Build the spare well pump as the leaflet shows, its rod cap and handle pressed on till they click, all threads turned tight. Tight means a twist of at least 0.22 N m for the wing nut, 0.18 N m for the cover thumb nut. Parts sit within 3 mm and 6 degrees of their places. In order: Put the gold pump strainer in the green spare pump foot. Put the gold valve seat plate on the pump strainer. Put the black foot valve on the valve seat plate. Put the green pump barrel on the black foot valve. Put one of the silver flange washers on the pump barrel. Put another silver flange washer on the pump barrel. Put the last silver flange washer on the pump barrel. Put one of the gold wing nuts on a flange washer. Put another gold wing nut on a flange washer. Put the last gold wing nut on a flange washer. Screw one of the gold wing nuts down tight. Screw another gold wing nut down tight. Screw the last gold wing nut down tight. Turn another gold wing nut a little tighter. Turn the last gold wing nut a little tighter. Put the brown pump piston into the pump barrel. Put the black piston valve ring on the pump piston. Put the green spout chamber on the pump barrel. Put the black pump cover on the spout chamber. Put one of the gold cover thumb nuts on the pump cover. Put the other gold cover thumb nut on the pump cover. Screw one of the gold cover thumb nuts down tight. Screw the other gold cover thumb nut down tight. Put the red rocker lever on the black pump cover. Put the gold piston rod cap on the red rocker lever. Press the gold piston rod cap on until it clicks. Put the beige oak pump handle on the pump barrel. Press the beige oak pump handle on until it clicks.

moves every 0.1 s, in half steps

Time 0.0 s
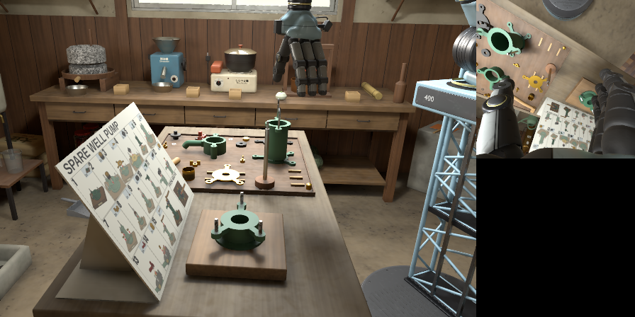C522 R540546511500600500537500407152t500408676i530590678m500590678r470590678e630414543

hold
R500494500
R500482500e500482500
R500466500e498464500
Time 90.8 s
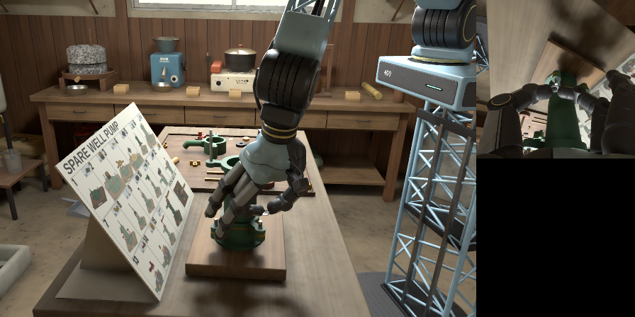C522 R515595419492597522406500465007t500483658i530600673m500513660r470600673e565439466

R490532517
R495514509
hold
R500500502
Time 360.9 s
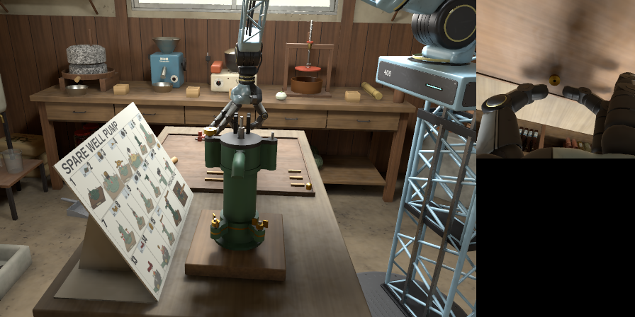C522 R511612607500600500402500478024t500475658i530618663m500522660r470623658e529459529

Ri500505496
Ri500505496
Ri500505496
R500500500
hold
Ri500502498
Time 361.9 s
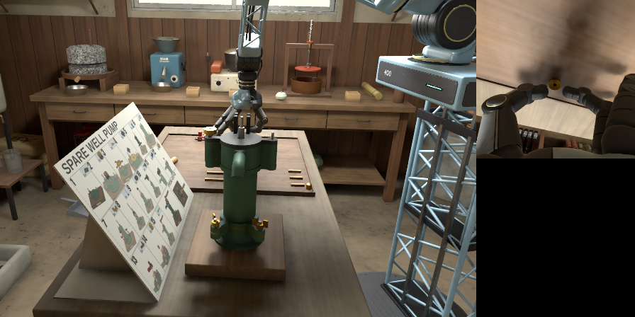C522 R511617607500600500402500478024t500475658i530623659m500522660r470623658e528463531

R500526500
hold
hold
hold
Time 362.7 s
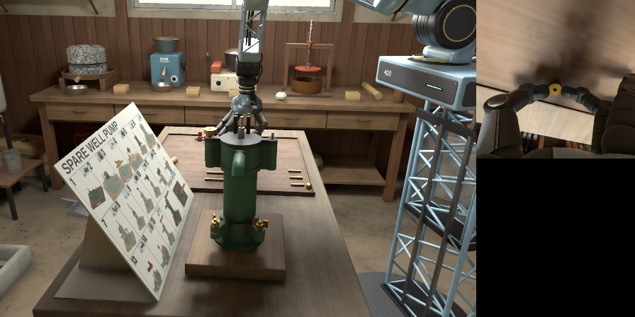C522 R512621607500600500402500478018t500478658i530622659m500519660r470623658e527465533

Rt500499500m500499500
Rt500500499i500502498m500497498r500501499
Rt500502498i500498501m500494496r500497502
Rt500504498i500494505m500493496r500493506
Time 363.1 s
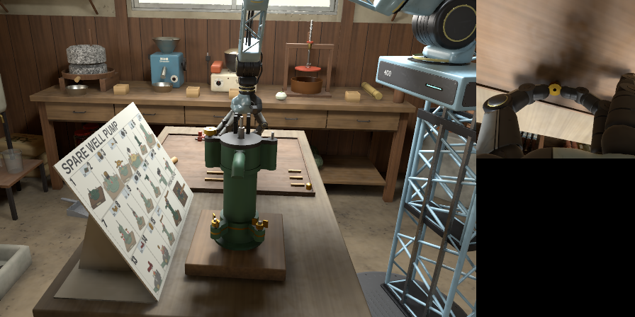C522 R512621607500600500402500478018t500477658i530618663m500518659r470619662e527465533

Ri500493506r500491507
R500496500t500505498i500494504r500493505e499504492
R500486500i500495503m500493498r500494504
R500478500i500495503r500494504
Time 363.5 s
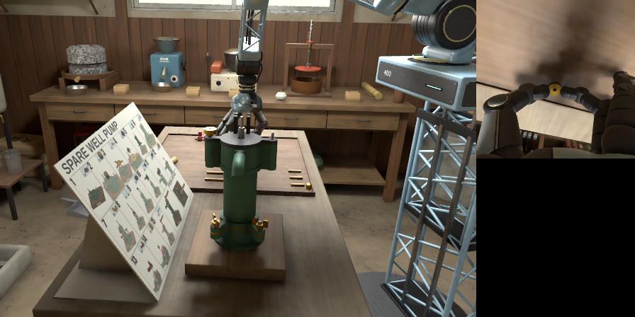C522 R512619607500600500402500478017t500477658i530610669m500518660r470610668e527464532

R500472500i500492505r500493504
R500470500
R500468500t500506497i500494504m500492496r500495503
R500476500i500496502r500495503
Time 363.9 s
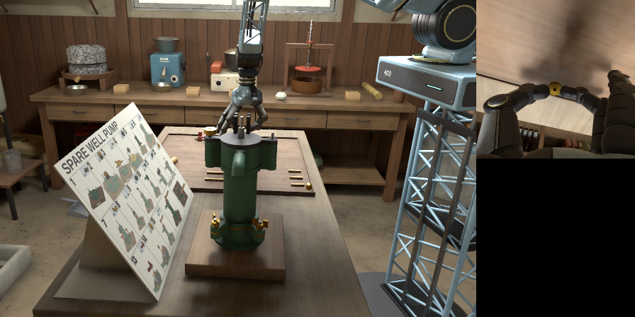C522 R512612608499600500402500478017t500477658i530602673m500518660r470603673e529460530

R500488500
hold
Ri500498501
hold
R500484500
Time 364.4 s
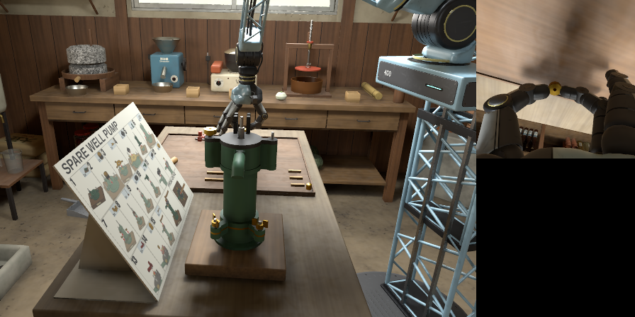C522 R512611608500600500402500478017t500478658i530599675m500518660r470600675e529459530

R500454500500498500500e512476481
R500422500500494500500
R498398498500490500500
R499386492500488498500e544428467
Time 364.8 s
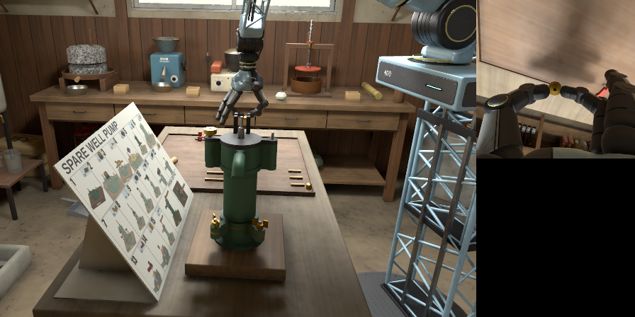C522 R511596607499600500403499474017t500478658i530599675m500518660r470600675e535448526

R503382478500486498500e550428453
R502388452500482498500e557426442
R503402426500482500500e564428433
R505424406500482498500e567438425
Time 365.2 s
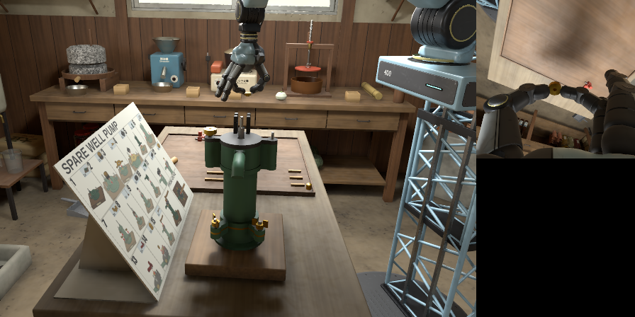C522 R512573598499600500407499462017t500478658i530599675m500518660r470600675e547432514

R505444390500480498500e567448421
R506460380498478498500e567456423
R506470376498480498500e569462427
R506474376500480498500e570466432
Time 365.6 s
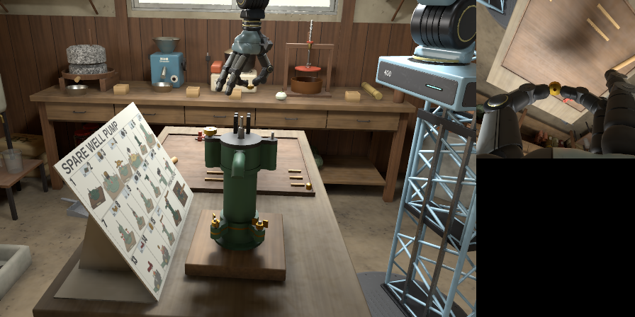C522 R513563573500600500414500449017t500478658i530599675m500518660r470600675e563421497

R506474376500478500500e572468436
R506474376498476500500e573470442
R508476378498476498500e572474448
R506476378500478498500e572476454
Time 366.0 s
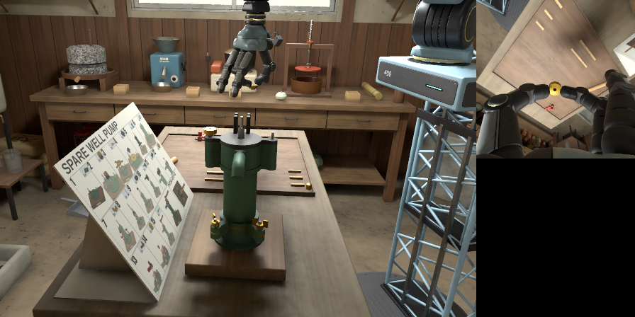C522 R515557545500600500424500435017t500478658i530599675m500518660r470600675e579414484

R506474376500478500500e571478458
R506474376498478500500e569482462
R506474378498478500500e566486465
R506474378498476500500e564488469
